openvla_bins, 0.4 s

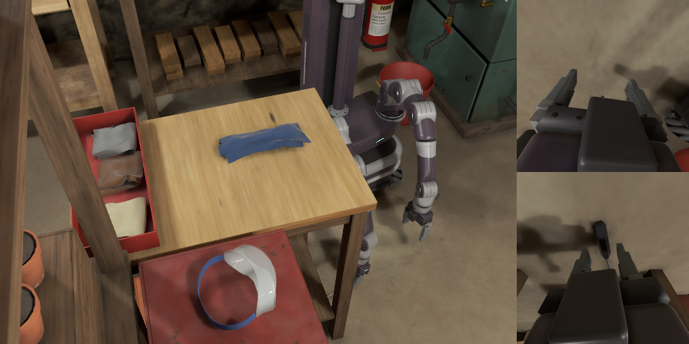R 358 417 2088, -15 75 65, 51 62 -60, 49. L 615 224 2112, -1 73 68, -47 -60 64, 91. Base. Camera 1874, -3 -68 -74

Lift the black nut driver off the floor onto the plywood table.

128 139 135 131 130 123 118 128 128 128 128 128 128 247 128 128 128
